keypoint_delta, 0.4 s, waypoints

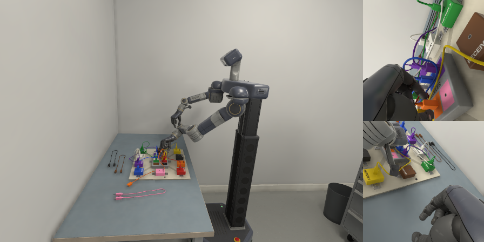R -13 521 1665, 9 99 -11, -75 0 -66, 11, tips 15 28 124, 15 65 126, 6 44 74, -10 41 66, -22 39 59. L -93 625 1323, -4 78 -62, 96 20 20, 7, tips 14 -31 124, 15 -64 125, 7 -43 67, -10 -42 60, -22 -40 54. Base. Camera 1485, 1 27 96, 100 -5 0

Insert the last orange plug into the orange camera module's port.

R500500500t500500500i500500500m500500500r500500500l501501499 L506453515505512517496512515t500500500i500500500m499499507r500502507l501501505 B500500500
